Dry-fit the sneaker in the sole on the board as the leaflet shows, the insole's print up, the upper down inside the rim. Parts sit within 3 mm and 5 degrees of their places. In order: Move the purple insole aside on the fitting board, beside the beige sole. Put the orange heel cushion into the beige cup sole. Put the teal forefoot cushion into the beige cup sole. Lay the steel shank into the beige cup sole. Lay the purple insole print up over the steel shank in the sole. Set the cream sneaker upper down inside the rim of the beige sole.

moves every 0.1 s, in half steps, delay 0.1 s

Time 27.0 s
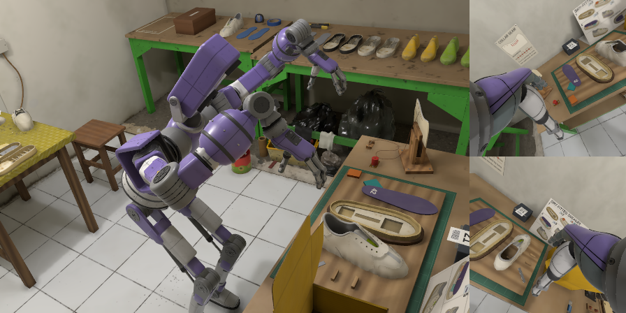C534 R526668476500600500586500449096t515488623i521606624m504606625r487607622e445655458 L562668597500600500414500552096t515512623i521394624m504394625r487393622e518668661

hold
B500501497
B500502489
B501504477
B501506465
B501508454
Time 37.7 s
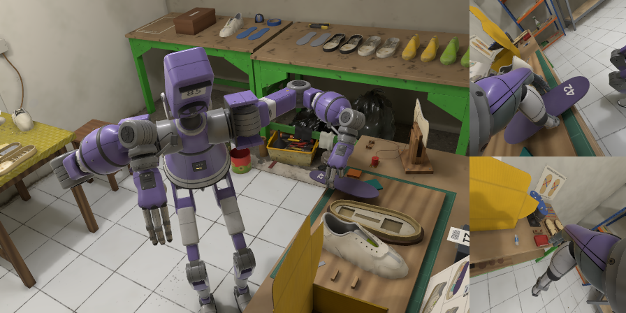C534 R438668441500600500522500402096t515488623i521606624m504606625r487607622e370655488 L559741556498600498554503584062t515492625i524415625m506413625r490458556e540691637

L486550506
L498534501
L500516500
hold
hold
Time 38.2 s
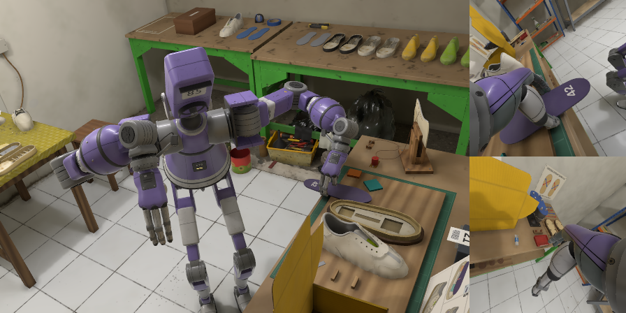C534 R438668441500600500522500402096t515488623i521606624m504606625r487607622e370655488 L559747556497600498554503584063t515492625i524415625m506413625r490458556e538692638

Lt500494500i500503500m500503500
Lt500499500i500500501m500500501
L500498500t500501500i500499500m500499500
L500494500t500502500i500499500m500498500
L502478501t500502500i500498499m500498499
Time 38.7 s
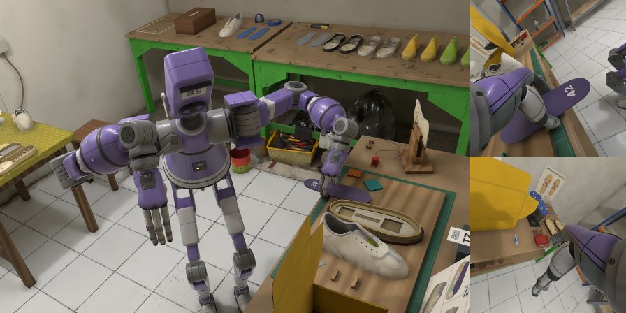C534 R438668441500600500522500402096t515488623i521606624m504606625r487607622e370655488 L559746556497600498554503584067t515494625i524413626m507411626r490458556e538692638

L507462504t500503500i500497500m500497500
L524450517500498500500t500503500i500496500m500498500r500501502e497496503
L547452532502494501500r500501505e499494502
L574470548502492499500r500502506e502496499
L591488559503492497500r500501506
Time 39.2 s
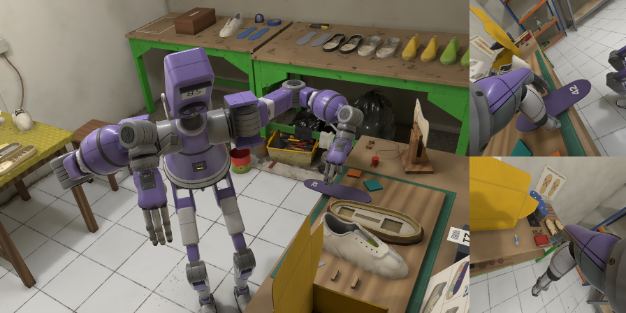C534 R438668441500600500522500402096t515488623i521606624m504606625r487607622e370655487 L568736562498600498551503586073t515497625i524409626m507409626r490459560e538691638

L593498559503492497500r500500505
L583504552503494497500
L556512537503496497500r500500502
L530520519
L512518508
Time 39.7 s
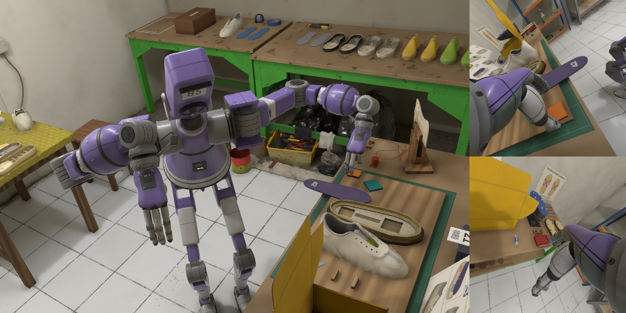C534 R438668441500600500522500402096t515488623i521606624m504606625r487607622e370655487 L585738574500600500547500588073t515497625i524409626m507409626r490460566e541690636

L504510501
hold
hold
hold
L502514501t500496500i499505500m500505500
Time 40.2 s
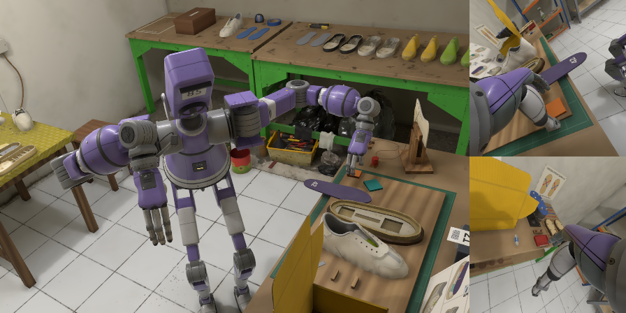C534 R438668441500600500522500402096t515488623i521606624m504606625r487607622e370655487 L586739574500600500547500588073t515497625i524409626m507409626r490460566e541690636

L502528501t500490500i499510500m500511500
L500534500t500489500i500511500m500512500
L500530500t500499500i500500499m500501500
L500518500t500495499i500502499m500503499r500500499
L500508500t500498500i500503500m500502500r500500501
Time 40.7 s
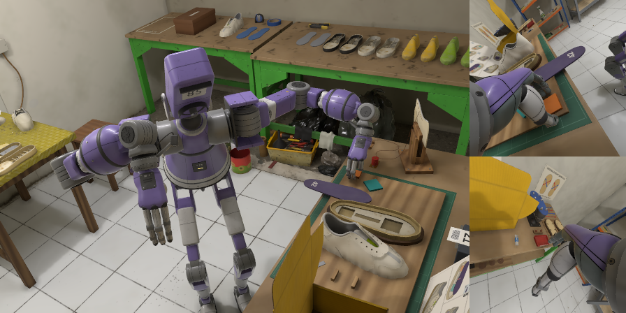C534 R438668441500600500522500402096t515488623i521606624m504606625r487607622e370655487 L586746574500600500547500588053t515487624i524418625m507419625r490460565e542692635

Lt500496500r500500501
Lt500497500m500502500r500500501
Lt500492499i500504500m500505499r500500497
Lt499500500i500501500m500501500r500500499
Lt500499500i500502500m500502500
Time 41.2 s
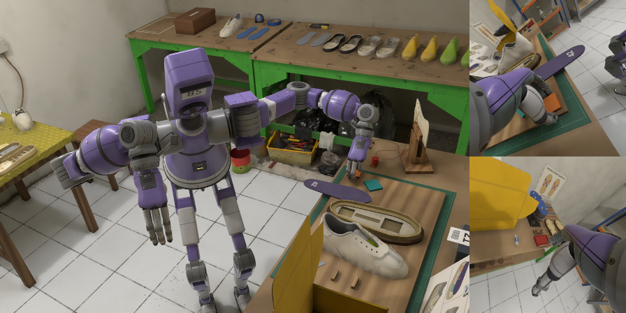C534 R438668441500600500522500402096t515488623i521606624m504606625r487607622e370655487 L586746574500600500547500588043t515482624i524424625m507424625r490460565e541692635

Lt500497500i500505500m500504500r500500502
Lm500505500r500500501
Lt500496500i500505500m500505500
Lt500499500i500501500m499500500
Lt500495499i500502499m500501499r500500499
Lt501493499i500502499m500502499r500500497
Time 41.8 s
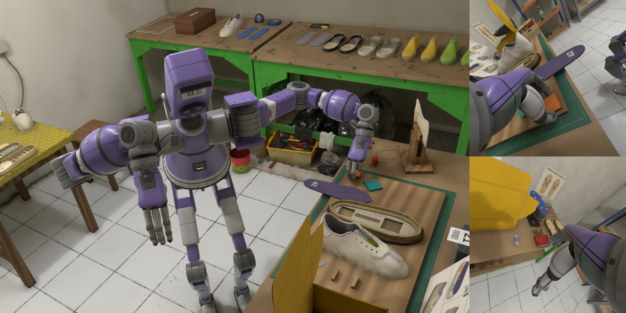C534 R438668441500600500522500402096t515488623i521606624m504606625r487607622e370655487 L586746574500600500547500588037t515479624i524428625m506427625r490460565e541692635

Lt501492499i500504499m500504499
Lt501493499r500500497
Lt500494499i499504500r500500497
hold
Lr500500497
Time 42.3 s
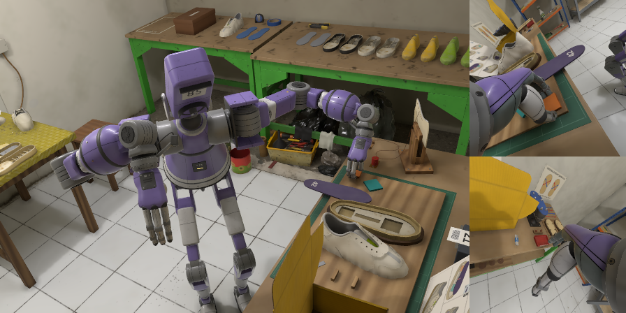C534 R438668441500600500522500402096t515488623i521606624m504606625r487607622e370655487 L586746574500600500547500588035t515478624i524428625m506428625r490460561e541692635

L501490498
L497476495
L490464476r500499499e508496494
L482460453500502500500
L473468420500504500500
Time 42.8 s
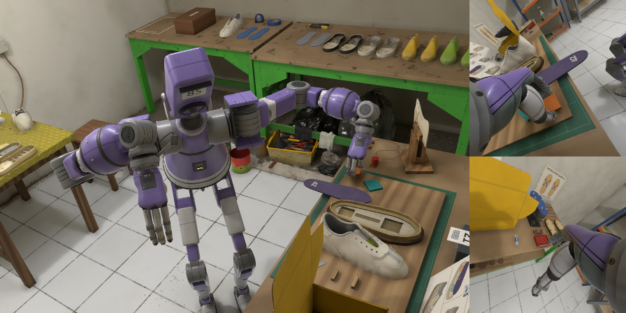C534 R438668441500600500522500402096t515488623i521606624m504606625r487607622e370655488 L584740569500600500548500588035t515479624i523428625m506428625r490459558e543691635

L463480396r500499499
L458492384500504500500
L456498382500504500500e543496450
L458500382498504499500e545496442
L458500384498504501500e549490431
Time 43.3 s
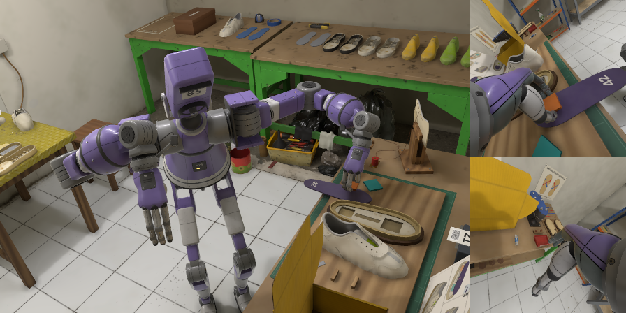C534 R438668441500600500522500402096t515488623i521606624m504606625r487607622e370655487 L573737537500600500551499586035t515479624i523428625m506428625r490458558e553688623

L461502396499504502500e542488431
L467504410e534494439
L481512443498502499500e522492460
L488522470e511494474
L496518491e501502496
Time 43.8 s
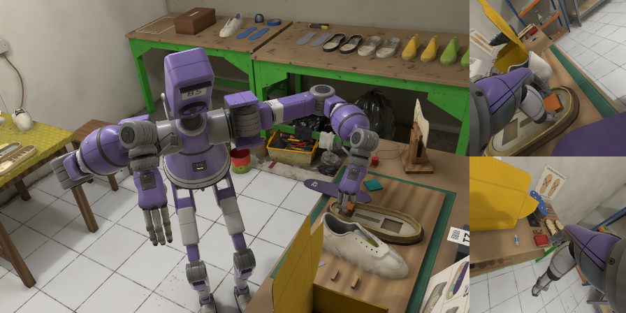C534 R438668441500600500522500402096t515488623i521606624m504606625r487607622e370655487 L567740521500600501553499585035t515479624i523428625m506428625r490458558e561686609

L501508498e500502500
hold
L500502500
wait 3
L501500498
L501502498
